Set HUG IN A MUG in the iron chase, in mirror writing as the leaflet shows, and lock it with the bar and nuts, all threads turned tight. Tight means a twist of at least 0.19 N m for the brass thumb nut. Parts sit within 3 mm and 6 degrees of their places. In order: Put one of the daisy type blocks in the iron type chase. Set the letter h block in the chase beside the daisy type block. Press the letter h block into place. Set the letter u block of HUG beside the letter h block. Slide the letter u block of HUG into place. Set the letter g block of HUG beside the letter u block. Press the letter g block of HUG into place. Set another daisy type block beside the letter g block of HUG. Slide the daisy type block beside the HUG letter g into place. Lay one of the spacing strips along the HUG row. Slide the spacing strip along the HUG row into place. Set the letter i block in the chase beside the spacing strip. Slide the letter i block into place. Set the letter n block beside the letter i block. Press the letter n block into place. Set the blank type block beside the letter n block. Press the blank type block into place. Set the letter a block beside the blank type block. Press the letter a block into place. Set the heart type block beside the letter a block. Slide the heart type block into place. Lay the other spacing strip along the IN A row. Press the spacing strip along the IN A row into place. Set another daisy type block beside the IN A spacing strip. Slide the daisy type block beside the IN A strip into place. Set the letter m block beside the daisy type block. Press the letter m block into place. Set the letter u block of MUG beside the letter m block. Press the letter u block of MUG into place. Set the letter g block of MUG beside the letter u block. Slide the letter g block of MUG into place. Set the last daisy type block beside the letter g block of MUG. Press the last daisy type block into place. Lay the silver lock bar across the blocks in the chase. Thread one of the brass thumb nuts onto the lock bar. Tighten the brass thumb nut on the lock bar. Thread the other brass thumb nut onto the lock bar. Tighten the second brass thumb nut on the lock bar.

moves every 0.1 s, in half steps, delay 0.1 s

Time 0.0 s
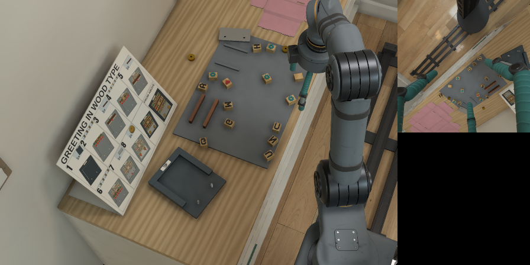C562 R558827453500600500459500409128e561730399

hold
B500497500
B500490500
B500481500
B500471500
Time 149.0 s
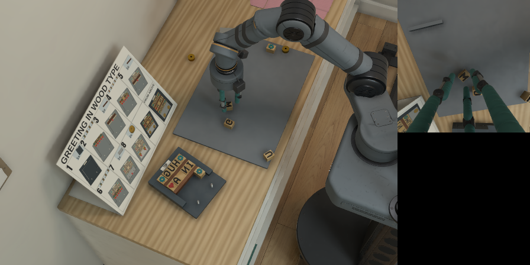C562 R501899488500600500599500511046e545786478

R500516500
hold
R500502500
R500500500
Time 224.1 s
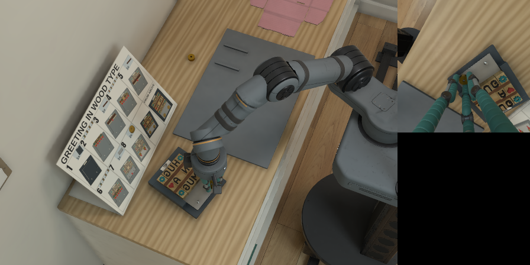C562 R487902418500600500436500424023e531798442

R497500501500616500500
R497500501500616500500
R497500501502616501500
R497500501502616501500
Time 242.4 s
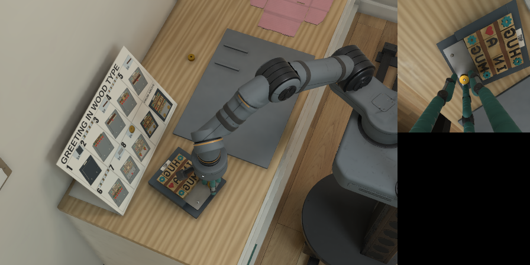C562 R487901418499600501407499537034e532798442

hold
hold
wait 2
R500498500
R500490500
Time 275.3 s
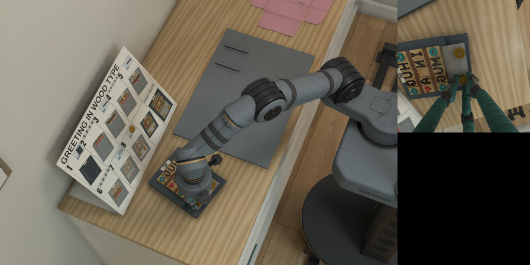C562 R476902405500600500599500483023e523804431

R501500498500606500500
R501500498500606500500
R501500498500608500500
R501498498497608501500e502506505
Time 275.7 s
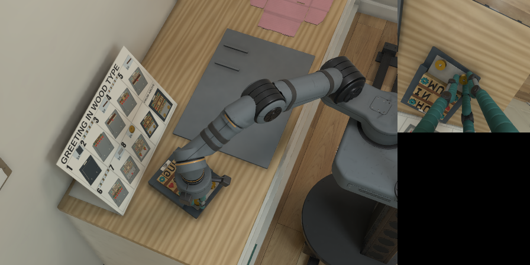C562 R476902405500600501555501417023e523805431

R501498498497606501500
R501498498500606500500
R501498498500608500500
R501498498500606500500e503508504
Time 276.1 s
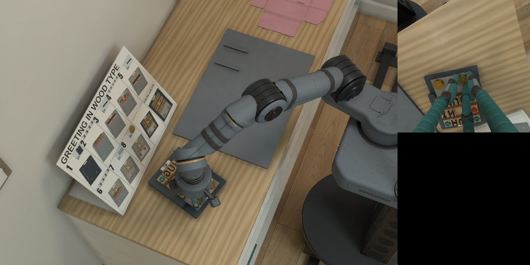C562 R476902405500600500476500403023e524806432

R501498498500606500500
R499498497500608500500
R499498497500600500500
R498498499499560502500
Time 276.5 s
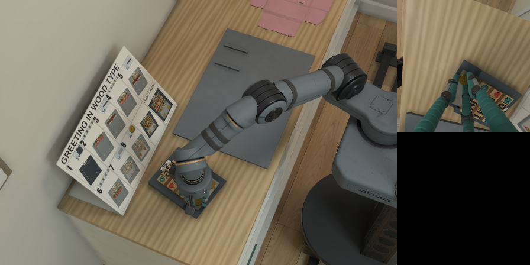C562 R476902405500600501413501451023e524808432

R500498500499520502500
hold
hold
hold
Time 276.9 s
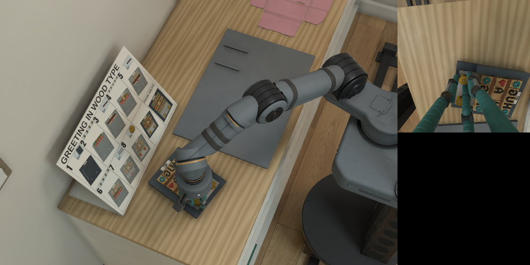C562 R476902405500600500403500476023e524808432

hold
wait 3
R498496499500520500490
R498496499500538500500
R498496499500544500500
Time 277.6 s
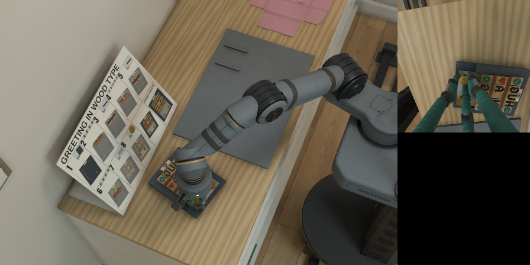C562 R476902405500600500401500486023e524808432

R498496499500544500500e503510504
R498496499500544500500
R498496499499544502500
R498496499499544502500
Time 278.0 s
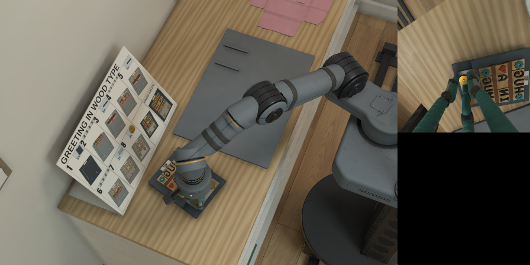C562 R476902405500600500402500520023e524810433

R498496499500544500500
R498496499500546500500
R498496499500544500500
R498496499500544500500
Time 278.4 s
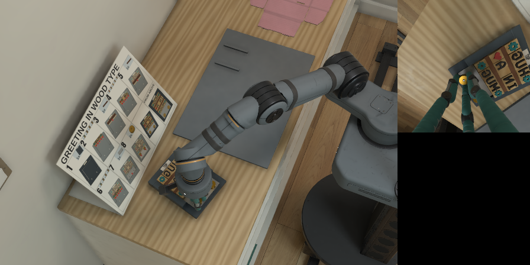C562 R476902405500600500414500552023e524810433

R500496500500544500500
R500496500500544500500
R500496500500544500500
R500496500500544500500
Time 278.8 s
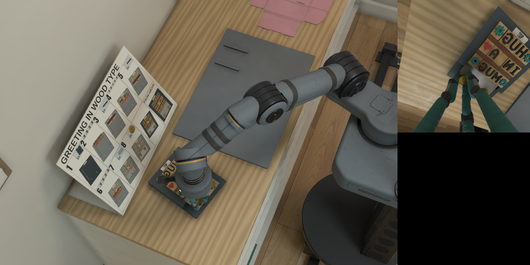C562 R476902405500600500437500577023e525811433

R500496500500542500500
R500496500500526500500
hold
hold
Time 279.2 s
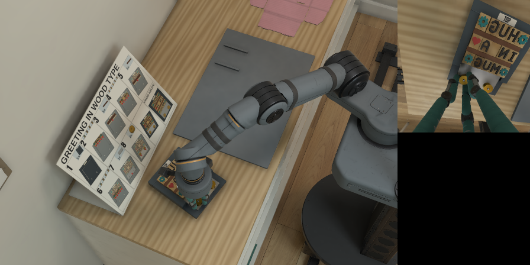C562 R476902405500600500457500590023e525811433

R500496500500456500510
R500496500500414500507
R500496500500400500500
R500500500500400500500
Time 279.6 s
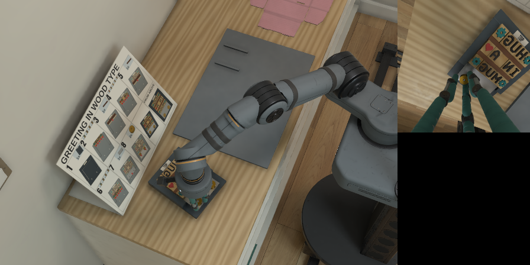C562 R476901405500600500424500565030e524810433

R502502501500400500500e502500501
R499502502500400500500
R499500502500400500500
R501500498500400500500
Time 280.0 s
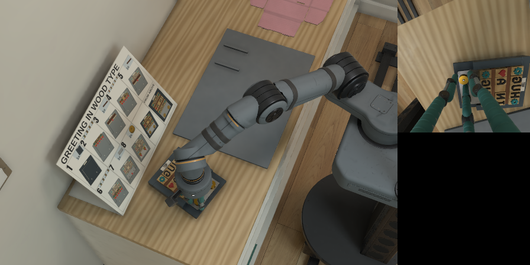C562 R476902405500600500400500494030e524809433

R500500500500400500500
R500500500500410500483
R502500501500462500500
R500500500500518500500
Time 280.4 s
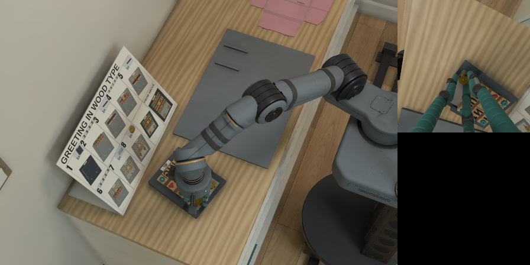C562 R476902405500600500426500433027e524807432

R501500498498542499500
R501500498500546500500
R501500498500546500500
R501500498500546500500
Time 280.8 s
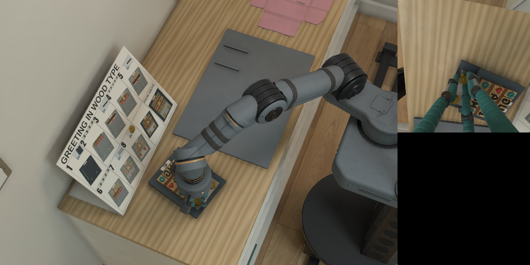C562 R476902405500600500409500458023e524807432

R501500498500546500500e502510501
R501500498500544500500
R499498497500534500500
R499500497500522500500
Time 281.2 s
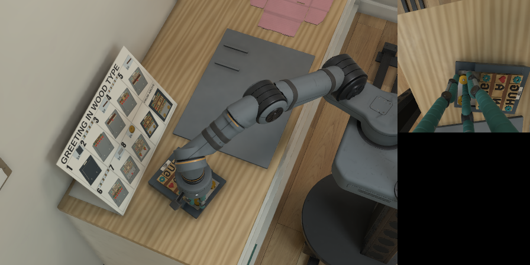C562 R476902405500600500401500489023e524809433

R500500500500490500500
hold
hold
hold
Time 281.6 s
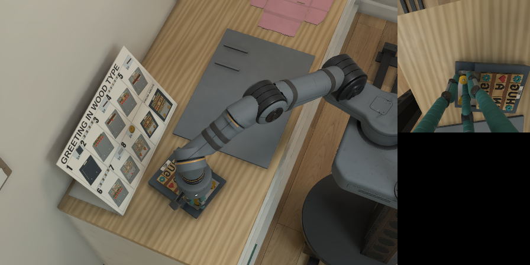C562 R476902405500600500401500487023e524809432

hold
R500500500500510500500
R500500500500520500500
R500500500500518500500
hold
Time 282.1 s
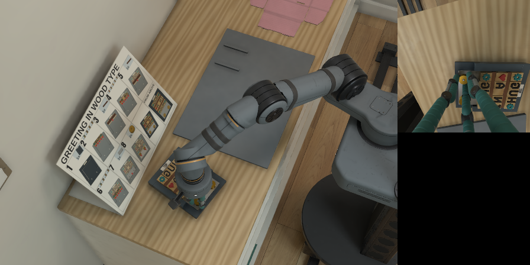C562 R476902405500600501400500493023e524809432

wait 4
R500502500
hold
hold
R500502500500502500510
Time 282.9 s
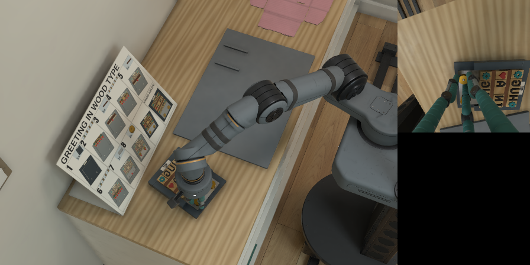C562 R476902405500600500400500496022e524809432

hold
R500500500
hold
hold
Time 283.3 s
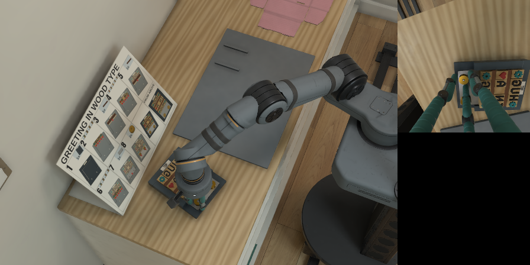C562 R476902405500600500400500497033e524809432

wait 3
R500490500
R500474500
R504448497500500500527
R507420495
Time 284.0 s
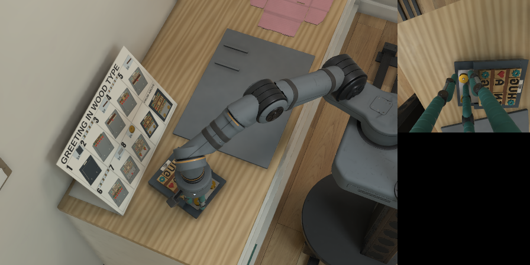C562 R476899405500600500400500497033e525807433

R514404489500500500537
R522400484
R524414483
R522438484
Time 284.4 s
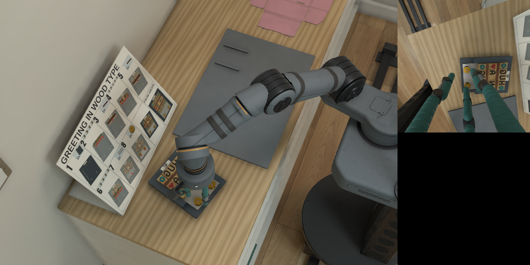C562 R479879403499600500400499497053e529796433

R514466489
R504486496
R500498500
hold
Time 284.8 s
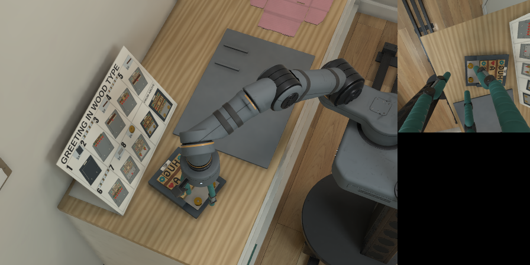C562 R482870400499600500400499497070e532792432

hold
hold
hold
hold
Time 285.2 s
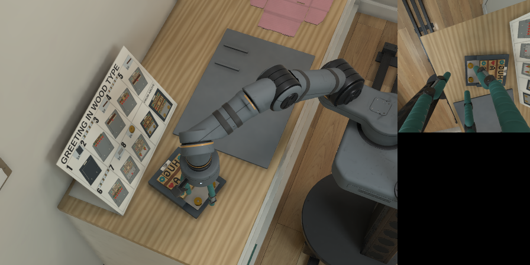C562 R482870400500600500400500497070e531792432

hold
hold
hold
hold
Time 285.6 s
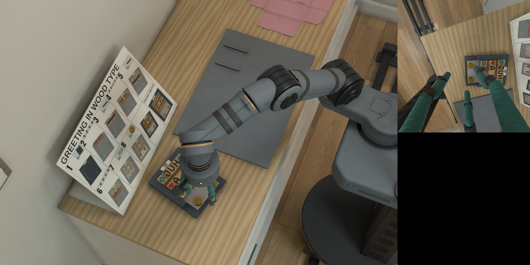C562 R482870400500600500400500497070e531792432

done
